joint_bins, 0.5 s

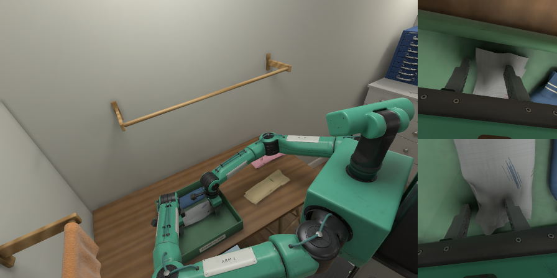R joints 79 -11 -91 68 78 -87 8, 544 209 803, 2 -1 -100, 95 -31 2, 54. L joints 92 59 -107 94 89 -73 -73, 606 398 804, 3 -1 -100, 95 -31 3, 54. Torso joints 548. Base. Camera 29 605 1730, 61 -52 -60, -71 -69 -13

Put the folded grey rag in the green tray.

127 129 127 129 126 130 127 126 126 129 128 129 126 131 127 126 128 128 128 128
